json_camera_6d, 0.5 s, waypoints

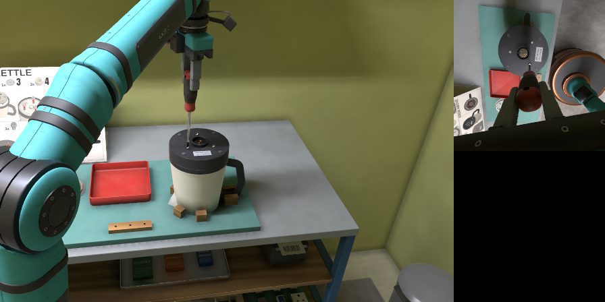R -83 -160 1000, -7 84 54, 50 50 -70, 31. Base. Camera 811, 7 -84 -54
{"arm": {"position": [-0.083, -0.160, 1.000], "rotation": [0.861, -0.223, 0.457, 0.503, 0.501, -0.704], "gripper": 0.031}, "base": [0.000, 0.000, 0.000]}

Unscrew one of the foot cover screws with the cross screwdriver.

{"arm": {"position": [-0.082, -0.170, 0.992], "rotation": [0.939, -0.133, 0.317, 0.338, 0.529, -0.778], "gripper": 0.022}, "base": [0.000, 0.000, 0.000]}
